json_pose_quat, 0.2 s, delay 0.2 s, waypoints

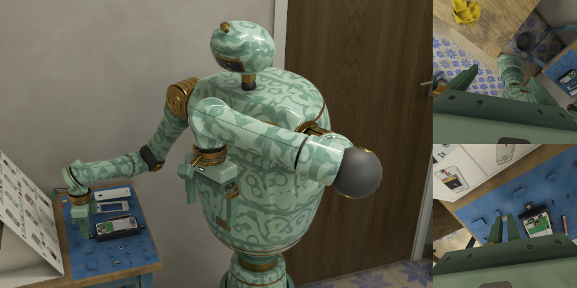R 360 -399 64, 0 0 -100, -63 -77 -1, 11. L 368 184 436, -1 0 -100, 0 -100 0, 110. Base. Camera 1017 880 1074, -62 -64 -45, -72 69 -1
{"right": {"position": [0.360, -0.399, 0.064], "rotation": [0.002, -0.942, 0.336, -0.001], "gripper": 0.011}, "left": {"position": [0.368, 0.184, 0.436], "rotation": [0.001, 1.000, 0.000, -0.003], "gripper": 0.110}, "base": [0.000, 0.000, 0.000]}

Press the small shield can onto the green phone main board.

{"right": {"position": [0.282, -0.439, 0.062], "rotation": [0.003, -0.972, 0.234, 0.003], "gripper": 0.009}, "left": {"rotation": [0.001, 1.000, 0.001, -0.001]}}
